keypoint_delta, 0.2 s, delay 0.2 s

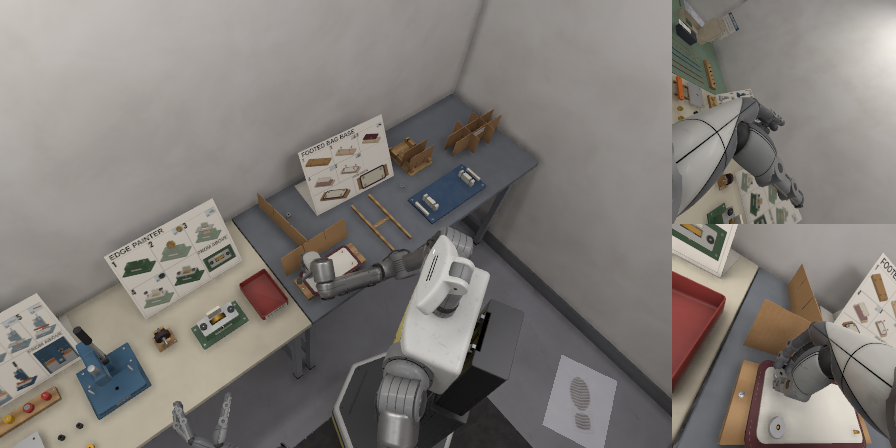R -34 1690 869, -1 100 -2, -35 1 94, 11, tips 16 37 134, 27 64 135, 7 63 135, -11 47 60. L -273 1248 278, -19 -17 97, 98 -2 19, 104, tips 9 10 133, 25 -112 135, 7 -113 135, -11 -113 131. Base. Camera 1735, 4 84 54, 100 -4 0

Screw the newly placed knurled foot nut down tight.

R500500499496500513504499493t502527489i497487495m500490496r500499500 L501499501500501500500500500 B500500500
